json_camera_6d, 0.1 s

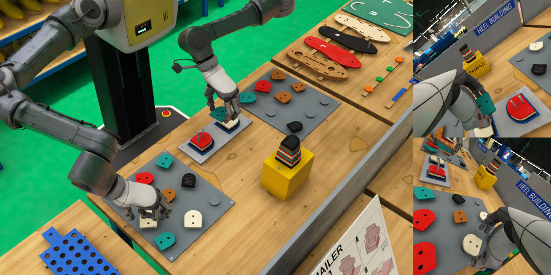R -157 201 1149, 0 68 74, 100 -5 5, 63, tips 12 11 134, 26 91 135, 7 90 135, -11 44 71. L 41 -74 1320, 0 67 74, -76 -48 44, 46, tips 13 -18 134, 26 -80 135, 7 -81 135, -11 -46 60. Base. Camera 1837, 0 -67 -74
{"right": {"position": [-0.157, 0.201, 1.149], "rotation": [-0.065, -0.736, 0.674, 0.998, -0.046, 0.045], "gripper": 0.063, "thumb": [0.012, 0.011, 0.134], "index": [0.026, 0.091, 0.135], "middle": [0.007, 0.090, 0.135], "ring": [-0.011, 0.044, 0.071]}, "left": {"position": [0.041, -0.074, 1.320], "rotation": [-0.647, 0.564, -0.513, -0.763, -0.477, 0.436], "gripper": 0.046, "thumb": [0.013, -0.018, 0.134], "index": [0.026, -0.080, 0.135], "middle": [0.007, -0.081, 0.135], "ring": [-0.011, -0.046, 0.060]}, "base": [0.000, 0.000, 0.000]}

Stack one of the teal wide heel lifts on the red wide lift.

{"right": {"position": [-0.157, 0.201, 1.149], "rotation": [-0.065, -0.737, 0.673, 0.998, -0.046, 0.046], "gripper": 0.064, "thumb": [0.012, 0.010, 0.134], "index": [0.026, 0.091, 0.135], "middle": [0.007, 0.091, 0.135], "ring": [-0.011, 0.044, 0.071]}, "left": {"position": [0.015, -0.066, 1.313], "rotation": [-0.679, 0.544, -0.493, -0.734, -0.502, 0.458], "gripper": 0.031, "thumb": [0.015, -0.039, 0.130], "index": [0.025, -0.070, 0.133], "middle": [0.006, -0.069, 0.132], "ring": [-0.011, -0.046, 0.060]}, "base": [0.000, 0.000, 0.000]}
